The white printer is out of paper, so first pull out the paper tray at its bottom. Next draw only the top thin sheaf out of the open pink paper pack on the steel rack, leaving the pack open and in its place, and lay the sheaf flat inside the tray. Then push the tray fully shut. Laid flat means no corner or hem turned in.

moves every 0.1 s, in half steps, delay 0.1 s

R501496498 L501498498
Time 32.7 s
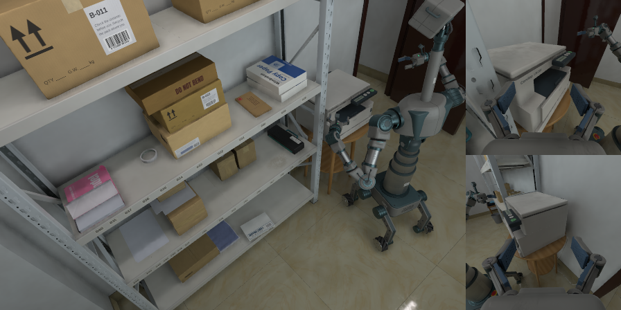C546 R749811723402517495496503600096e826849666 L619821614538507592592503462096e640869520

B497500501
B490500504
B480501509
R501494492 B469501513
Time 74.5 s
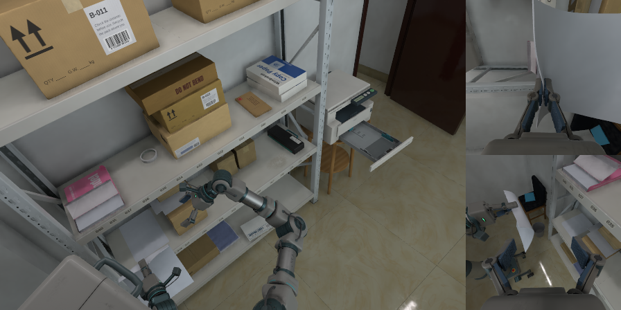C546 R419730399420558484481500598096e519750386 L380754363442514580508599489002e389809274

B503447499
B503443499
B503440499
B503437499
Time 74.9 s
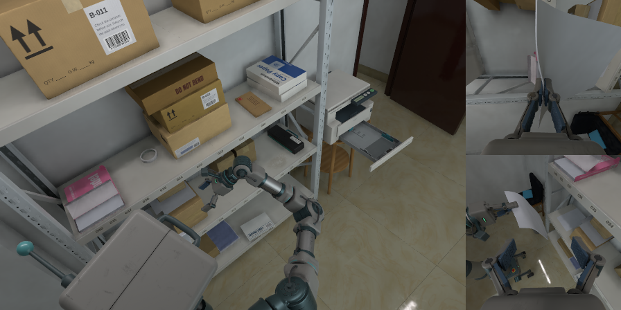C546 R438730414420558485481500598096e537750400 L399755379442514580508599489002e407809288

B503434499
B503431499
B504429499
B504428499
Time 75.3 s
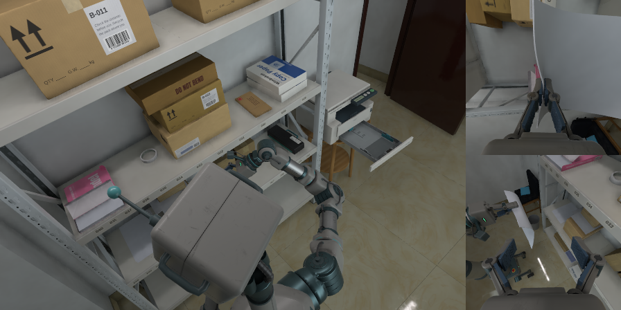C546 R461730432420558485481500598096e559750418 L422755397442514581508599489002e429809306

B503426499
B503426499
B504426499
B504427498
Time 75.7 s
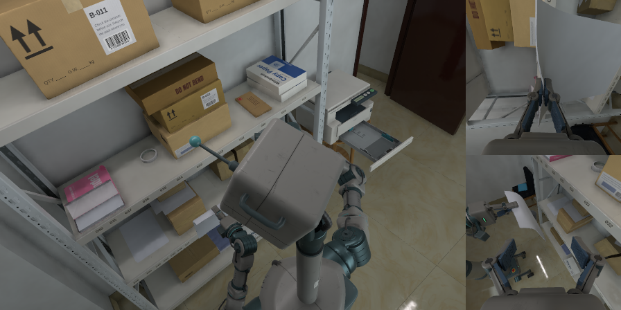C546 R487730453420558485482500598096e585750437 L448755417443514581508599489002e454809326

B503428498
B503430499
B503431499
B503433499
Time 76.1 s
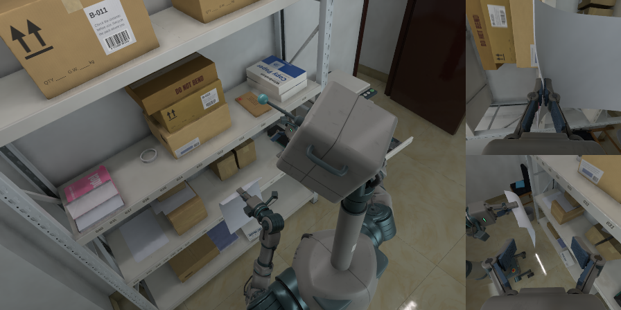C546 R513731472420558485482500598096e610750456 L473754437443514581508599489002e479809346

B503436499
B503439499
B503443499
B503447499
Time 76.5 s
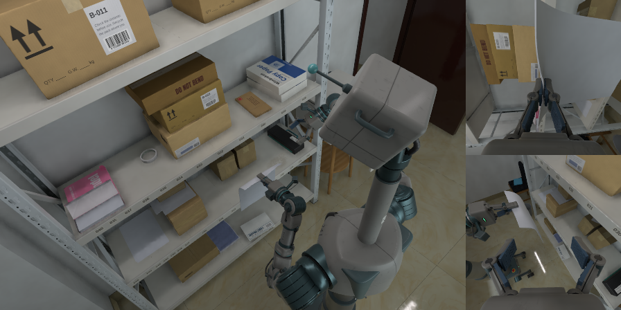C546 R535731489420558486482500598096e632750474 L496755454443514581508599489002e501809363

B503451499
B502456500
B502461500
B502466499
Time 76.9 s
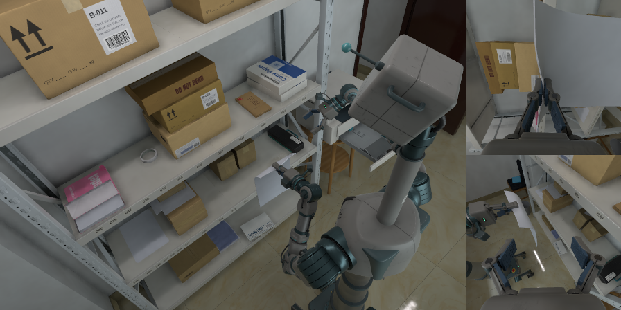C546 R552731502420558486482500598096e649750487 L512755467443514581508599489002e518809376

B502471499
B501476500
B500482500
B500488500
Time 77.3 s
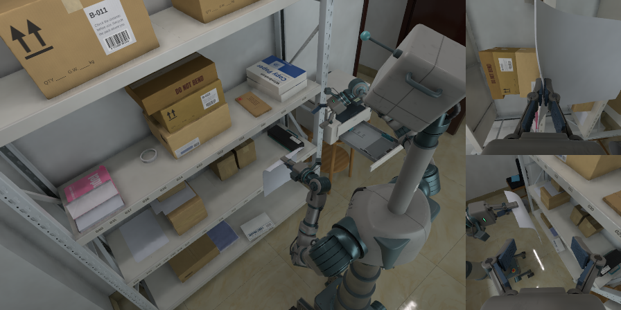C546 R561731510420558486483500598096e660750495 L522755475443514581508599489002e528809384

B501495500
B501497500
B500494500
B500488500
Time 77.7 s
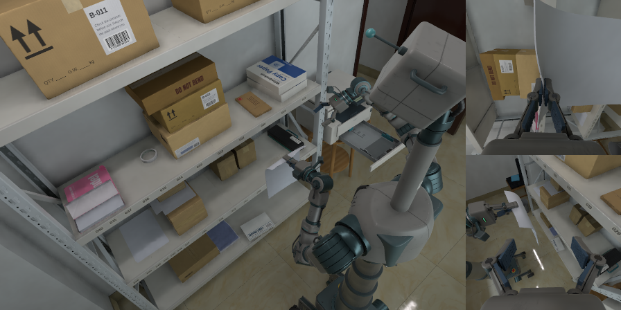C546 R563730511420558486483500598096e662750497 L523755476443514581508599489002e531809386

B501482500
B501476500
B501470500
B502464500
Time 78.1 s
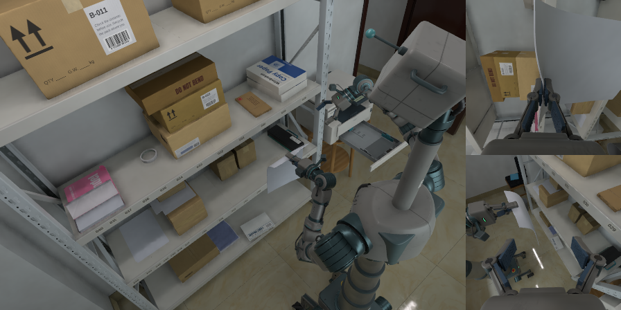C546 R568730515420558486483500598096e669750501 L529755480444514581508599489002e537809391

B502460500
B502456500
B502451499
B503446499
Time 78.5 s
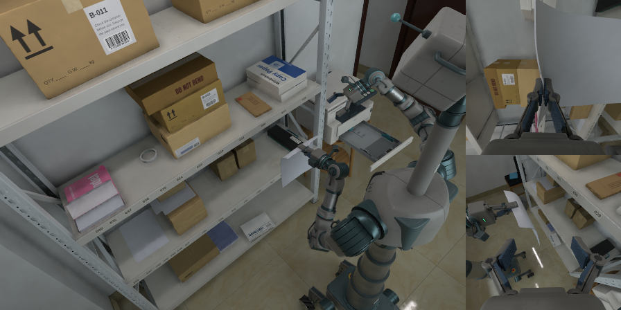C546 R584731527420558486483500599096e683750511 L545754492444514581508599489002e551809402

B503443500
B503439500
B503435500
B504433500
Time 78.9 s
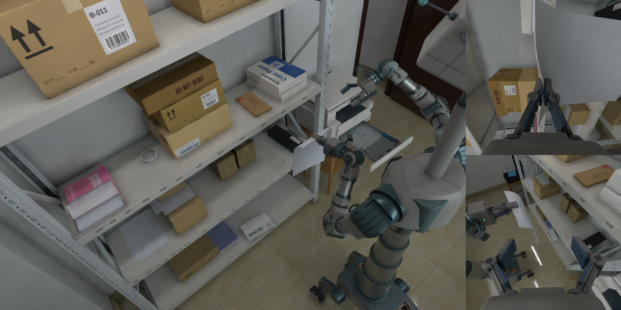C546 R604730542420558486483500599096e703750526 L564755507444514581508599489002e571809417

B504431500
B503428499
B503427499
B504427500
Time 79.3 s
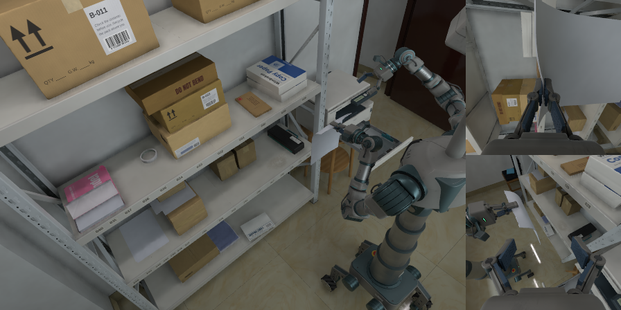C546 R629731561420558486483500599096e727750545 L589755527444514582508599489002e595809435

L503496497 B504427500
B503426500
B503427500
B504428499
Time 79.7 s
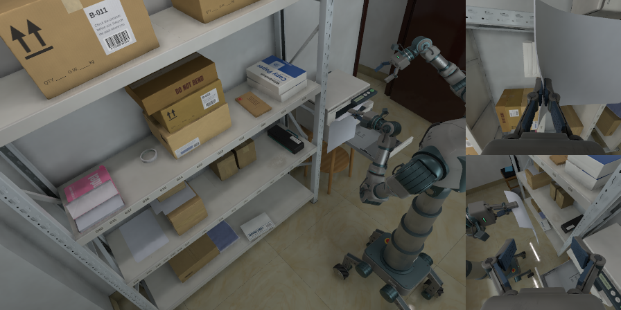C546 R655731581420558486483500599096e752750564 L615755546444514581508599489002e620809455

B504429499
B503432500
B503435500
B503437500
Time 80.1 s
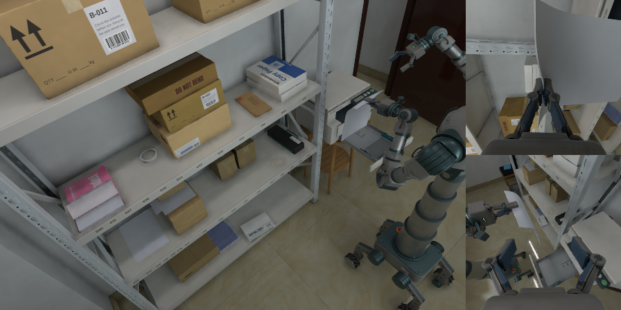C546 R680731600420558486483500599096e777750583 L640755565444514582508599489002e644809473

B503440500
B503444500
B503448499
B502452499
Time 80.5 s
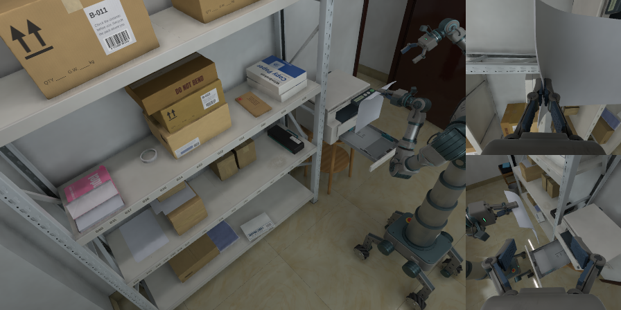C546 R700731615420558486483500599096e797750599 L660754580444514582508599489002e665809489

B502457500
B502462500
B502468500
B501474500
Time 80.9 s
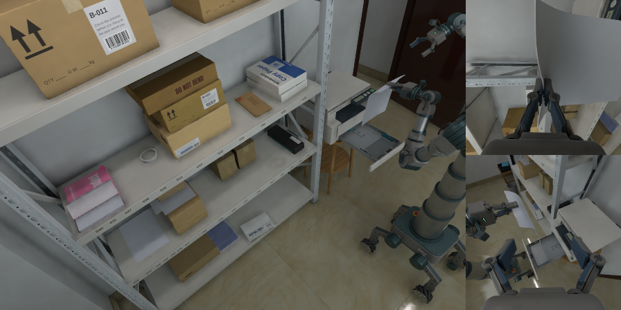C546 R715731626419558486483500599096e812750611 L675754592444514582508599489002e680809500

B501480500
B501485500
B500491500
hold
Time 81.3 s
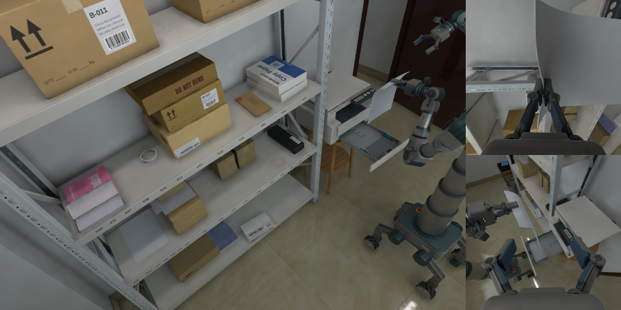C546 R721731631420558486483500599096e819750616 L681754596444514582508599489002e687809506

hold
hold
hold
hold
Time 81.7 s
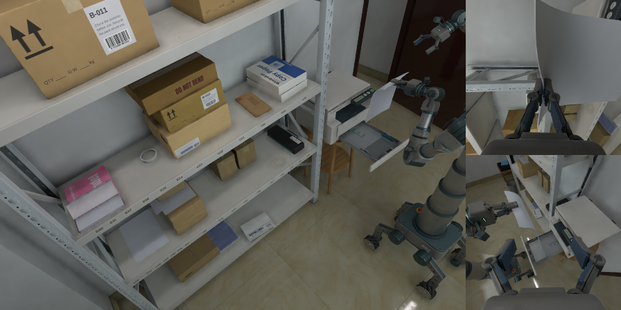C546 R720730630420558486483500599096e820750617 L680754596444514582508599489002e688809506

hold
hold
hold
hold
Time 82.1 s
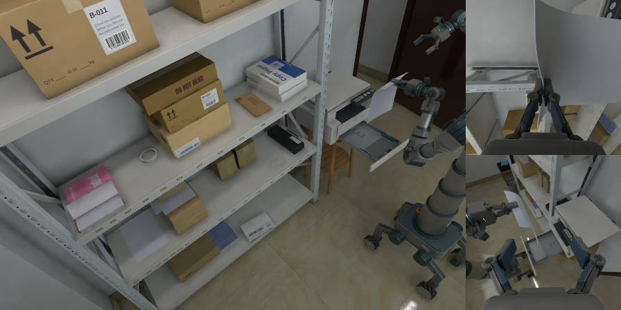C546 R721730631420558486483500599096e821750616 L681755596444514582508599489002e689809507

hold
hold
R498498495 L498498495
R500504496e500508500 L500504496e501506503
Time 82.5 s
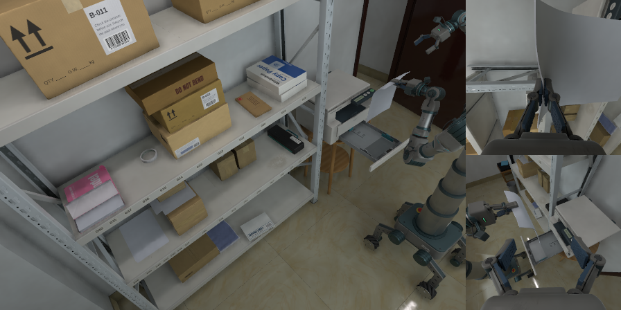C546 R721731631420558486483500599096e821750616 L681754596444514582508599489002e689809507

R500514496e500518500 L500514496e500516504
R500524496e500528500 L499524497e500526504
R499532497e500536500 L499532497e500534504
R499540497e502542501 L500540496e500540500
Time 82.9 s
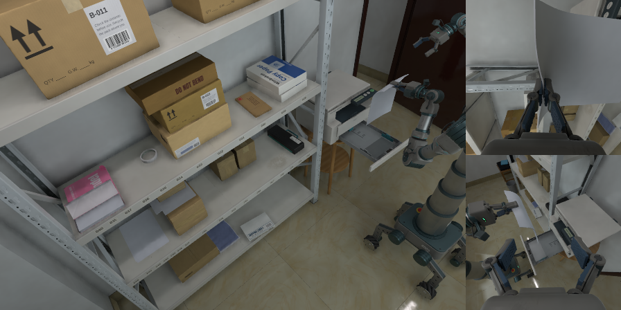C546 R721735631420558486483500599096e821754616 L681759596444514582508599489002e689813507

R500548496e505546498 L501550496e500546494
R500546496e503546499 L500546496e501544496
R500542496e500546500 L500544496e500542500
R500540496e500544500 L499540497e499542502
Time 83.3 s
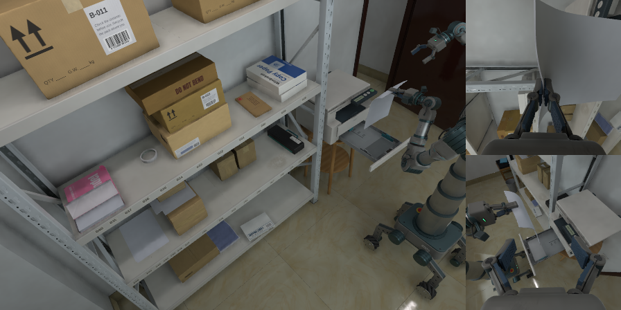C546 R721746631420558486483500599096e822763616 L681770596444514582508599489002e689822506

R500538496e500542500 L499540497e501540503
R500540496e500542500 L500540496e501542503
R500540496e500544500 L500540496e501542503
R500536496e497542501 L499536497e500540506
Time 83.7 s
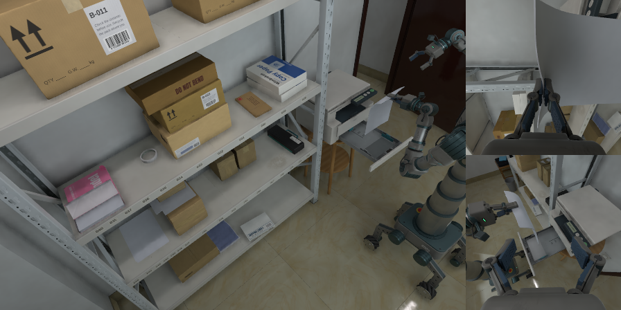C546 R721756631420558486483500599096e823772616 L681780596444514582508599489002e689832505

R499538497e497542501 L499538497e500540504
R499540497e499544502 L500540496e501542503
R499542497e499546502 L500540496e501542503
R500540496e499546502 L500540496e500542504
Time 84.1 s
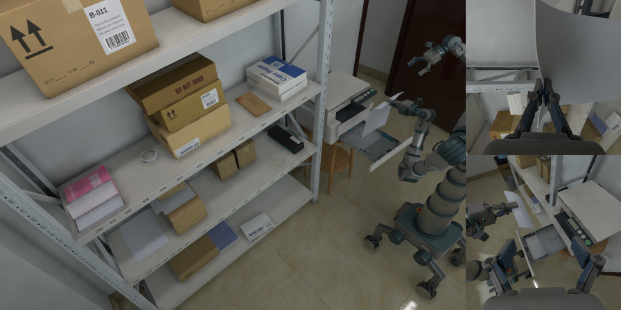C546 R721765631420558486483500599096e823782616 L681789596444514582508599489002e689841506

R500538496e499544502 L499540497500500500500e500542504
R500536496e499542502 L499538497e500540504
R500536496e497542503 L499536497e500540504
R499538497e499542504 L500536496e500540504
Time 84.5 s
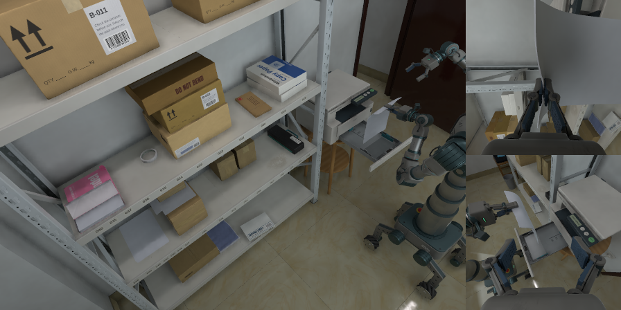C546 R721774631420558486483500599096e823791617 L681798596444514582508599488002e689851506

R499536497e499542504 L500536496e500540506
R500538496e499544504 L499538497e500542504
R500538496e499544504 L499538497e502542505
R501534496e496542505 L500532496e501540509
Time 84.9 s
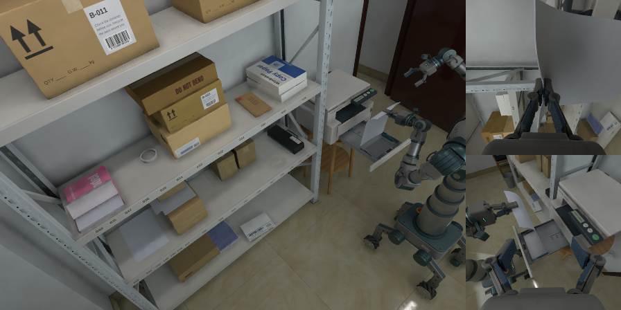C546 R721783631420558486483500599096e823800617 L681807596444514582508599488002e689860506

R500522496e493536506 L501522496e500536517
R500512496e496522505 L501512498e501524513
Re497510501 L499504497e500510504
L500496496502500501500e498500499
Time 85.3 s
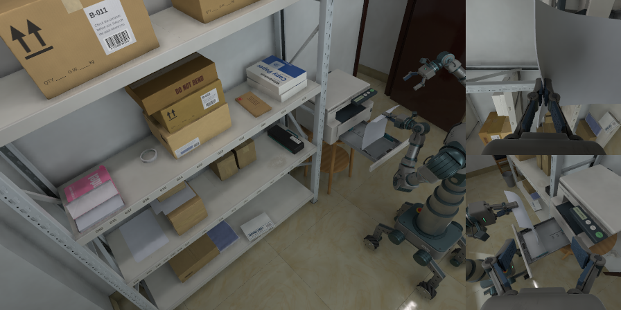C546 R721788631420558486483500599096e822807618 L681812596444514582508599488002e690868509

L500498494
hold
hold
hold
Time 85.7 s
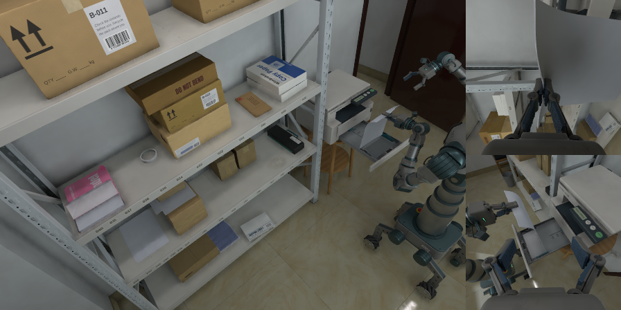C546 R721788631420558486483500599096e822807618 L681812596444514582508599489002e689868509

hold
hold
hold
hold
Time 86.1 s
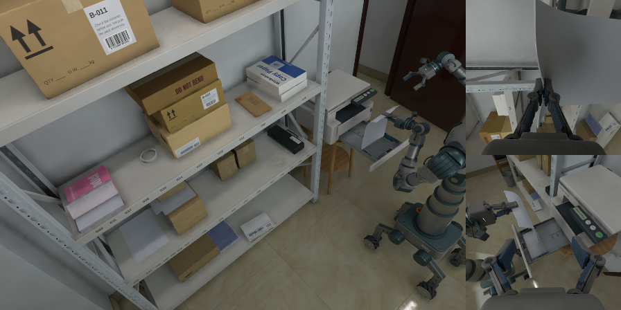C546 R721788631420558486483500599096e822807618 L681812596444514582508599489002e689868509

hold
hold
hold
hold
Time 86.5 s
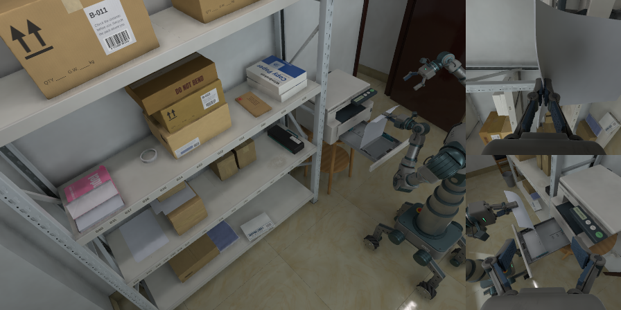C546 R721788631420558486483500599096e822807618 L681812596444514582508599489002e689868509

hold
hold
hold
hold
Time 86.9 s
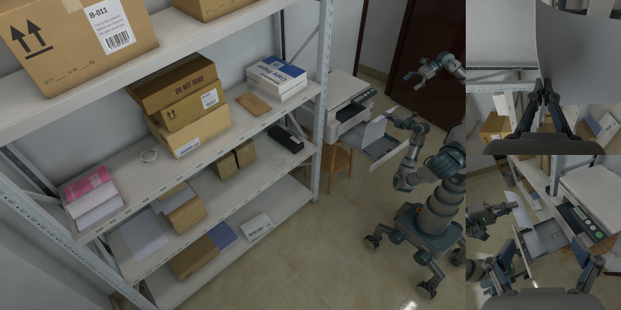C546 R721788631420558486483500599096e822807618 L681812596444514582508599489002e689868509

hold
hold
hold
hold
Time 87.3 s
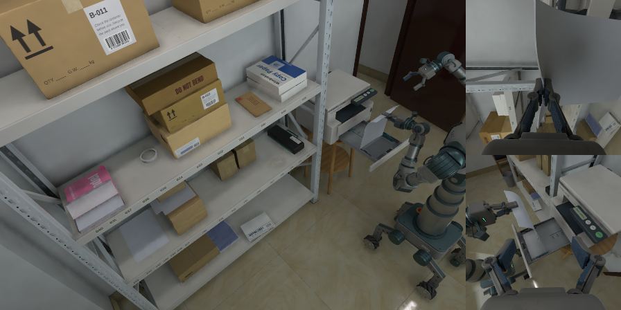C546 R721788631420558486483500599096e822807618 L681812596444514582508599489002e689868509

R499518497500498500500 L497500514498500499500
R500542500499496502500 L494504532497500497500
R500568504499496504500 L490510552495500496500
R501586509500494504500 L489514567493502495500e497478540
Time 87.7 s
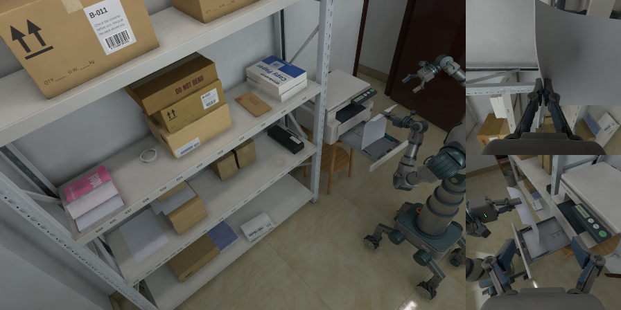C546 R721794631419557485481500598096e824810617 L680813601444516581510599487002e690867511

R501594509500494504500 L487514572491502495500e495474545
R502594507499494504500 L488512570492502493500e500472545
R502594505499492504500 L489510556493502495500e501476537
R502596505499492504500 L493506540497502497500e501482526
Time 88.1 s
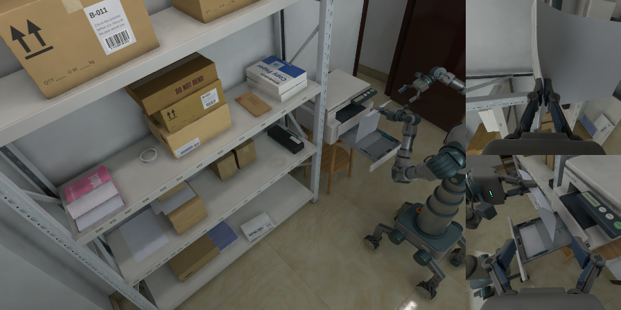C546 R721815634418554480477500597096e829819612 L677817617445524580514597480002e690862520

R500596506499494502500 L495500519e499490514
R500592506501494503500 L499498502500500500500e500494506
R500594506500494504500 L500496496
R500590504499494504500 L500496496500500500500
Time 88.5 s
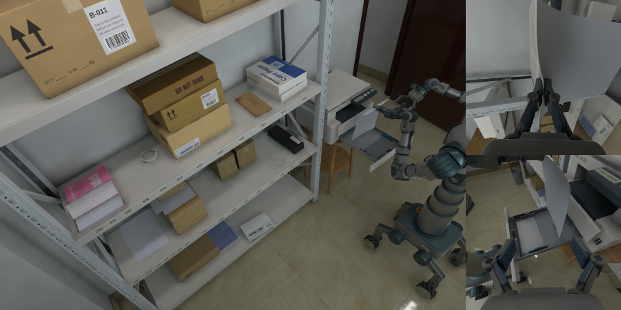C546 R722837635418552475471500596096e831828607 L677818621446526580514597479002e690860523

R500574504499494502500
R501552503
R500526500500498500500
hold
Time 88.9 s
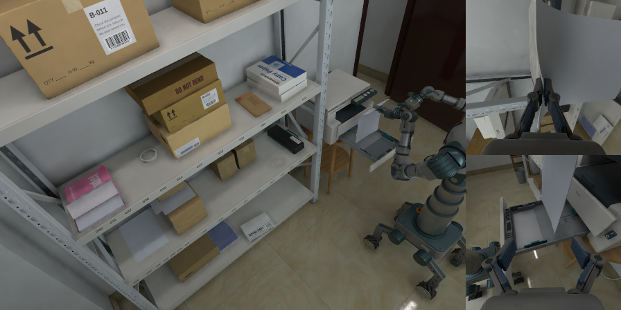C546 R722852637418550472468500595096e829835604 L677818621446526580515597479002e690860523

hold
hold
hold
hold
